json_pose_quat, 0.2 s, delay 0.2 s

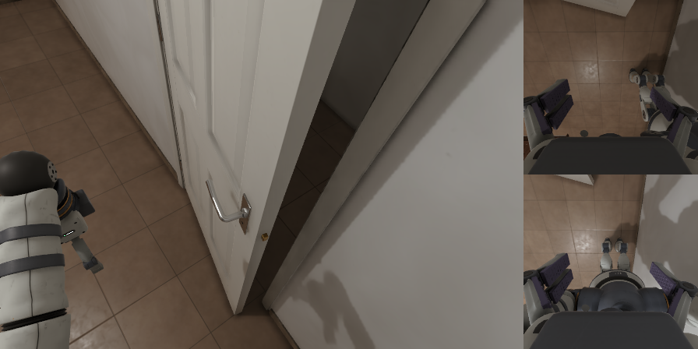R 279 38 1112, 0 0 -100, 0 -100 0, 120. L 337 389 1078, 0 0 -100, 0 -100 0, 120. Camera 413 40 1698, 41 38 -83, 79 -60 12
{"right": {"position": [0.279, 0.038, 1.112], "rotation": [0.000, -1.000, 0.000, 0.000], "gripper": 0.120}, "left": {"position": [0.337, 0.389, 1.078], "rotation": [0.000, 1.000, 0.000, 0.000], "gripper": 0.120}}

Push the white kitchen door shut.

{"left": {"position": [0.365, 0.381, 1.085], "rotation": [0.000, 0.999, 0.000, 0.051], "gripper": 0.080}}
